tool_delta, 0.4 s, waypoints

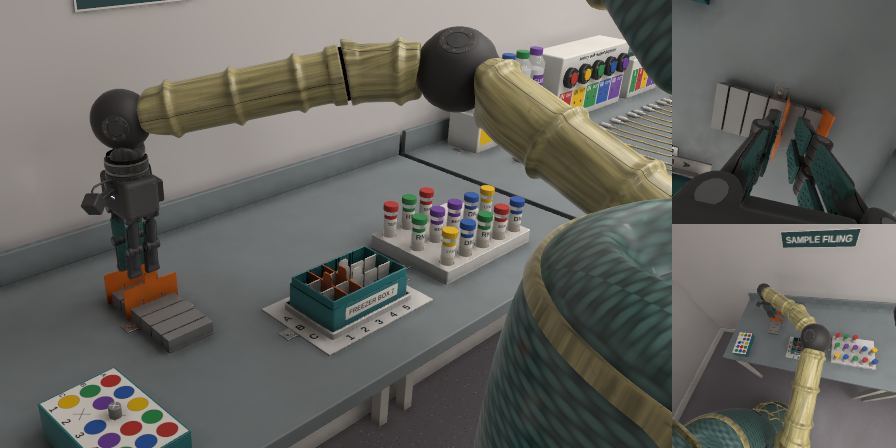R -298 563 997, 0 100 0, -68 0 73, 20. Base. Camera 669, 1 44 90, 100 -3 0

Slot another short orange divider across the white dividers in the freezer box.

R500499524500500500500 B500500500
